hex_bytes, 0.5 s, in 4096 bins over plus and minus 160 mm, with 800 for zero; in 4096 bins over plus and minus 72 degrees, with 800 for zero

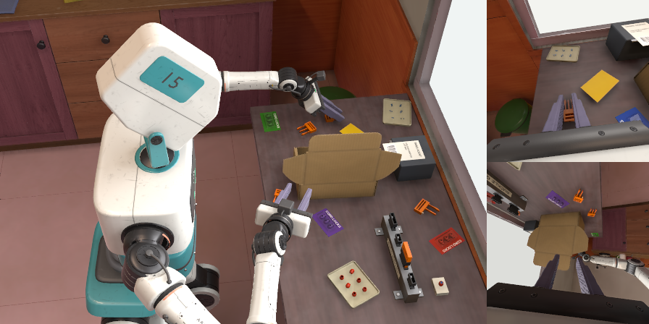R 127 1335 1046, 32 36 87, -94 0 34, 42. L 301 1558 1548, 70 71 10, 14 0 -99, 20. Base. Camera 2339, -1 76 65, 100 1 0

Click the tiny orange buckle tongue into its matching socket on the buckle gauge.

800800800800800800AB2A488F93227CD756716E46800800800
